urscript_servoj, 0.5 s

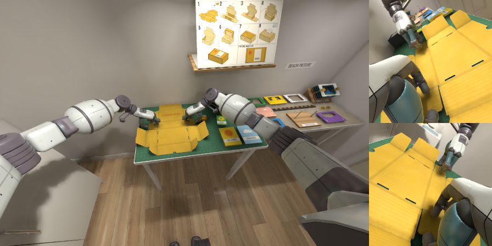R joints 65 35 -54 73 93 -66 -66, 754 -151 12, 0 8 -100, 10 99 8, 21, tips 24 27 137, 25 84 135, 8 54 93. L joints 82 38 -84 72 114 -53 -70, 757 134 11, 0 -9 -100, -7 99 -9, 21, tips 24 -28 137, 25 -84 135, 8 -54 93. Torso joints 516. Base. Head -9 49. Camera 169 -12 685, 65 -10 -75, -15 -99 0
servoj([1.1415, 0.6148, -0.9442, 1.2737, 1.6255, -1.1596, -1.1453]) # right
rq_move(210) # right
set_thumb([0.024, 0.027, 0.137]) # right
set_index([0.025, 0.084, 0.135]) # right
set_middle([0.008, 0.054, 0.093]) # right
servoj([1.4237, 0.6711, -1.4596, 1.2543, 1.9966, -0.9192, -1.2297]) # left
rq_move(210) # left
set_thumb([0.024, -0.028, 0.137]) # left
set_index([0.025, -0.084, 0.135]) # left
set_middle([0.008, -0.054, 0.093]) # left
set_torso([0.516])
set_base([0.000, 0.000, 0.0000])
set_head([-0.1498, 0.8515])

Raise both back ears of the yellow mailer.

servoj([1.2440, 0.5848, -1.0397, 1.3319, 1.4940, -1.2209, -0.9543]) # right
rq_move(233) # right
set_thumb([0.025, 0.038, 0.131]) # right
set_index([0.026, 0.084, 0.135]) # right
servoj([1.5409, 0.6231, -1.5568, 1.3127, 1.8476, -0.9548, -0.9998]) # left
rq_move(251) # left
set_thumb([0.024, -0.037, 0.130]) # left
set_head([-0.1509, 0.8512])
